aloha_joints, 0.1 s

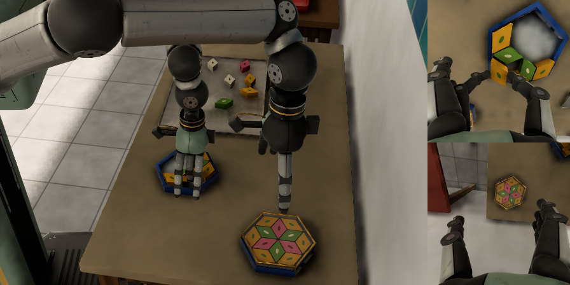R joints 128 29 -141 72 -73 40 34, 630 -342 1092, 0 0 -100, 0 100 0, 126, tips 0 -75 145, 23 74 147, 0 74 147, -23 74 147. L joints 98 -6 -115 86 -64 9 82, 467 -94 865, 0 -2 -100, 19 98 -2, 28, tips 0 24 145, 23 -85 142, 0 -22 146, -23 -89 140. Torso joints 738. Base. Camera 489 -1002 1741, 2 76 -65, 100 -3 0
[1.714, -0.105, -2.003, 1.509, -1.109, 0.165, 1.435, 0.22, 0.000, 0.024, 0.145, 0.023, -0.085, 0.142, 0.000, -0.022, 0.146, -0.023, -0.089, 0.140, 2.242, 0.499, -2.454, 1.253, -1.269, 0.704, 0.600, 1.00, 0.000, -0.075, 0.145, 0.023, 0.074, 0.147, 0.000, 0.074, 0.147, -0.023, 0.074, 0.147, 0.738, 0.000, 0.000, 0.000]

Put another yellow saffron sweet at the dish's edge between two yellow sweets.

[1.707, -0.114, -2.008, 1.497, -1.109, 0.163, 1.432, 0.10, 0.000, 0.020, 0.144, 0.023, -0.084, 0.142, 0.000, -0.014, 0.144, -0.023, -0.093, 0.137, 2.242, 0.499, -2.454, 1.253, -1.269, 0.704, 0.599, 1.00, 0.000, -0.075, 0.145, 0.023, 0.074, 0.147, 0.000, 0.074, 0.147, -0.023, 0.074, 0.147, 0.738, 0.000, 0.000, 0.000]
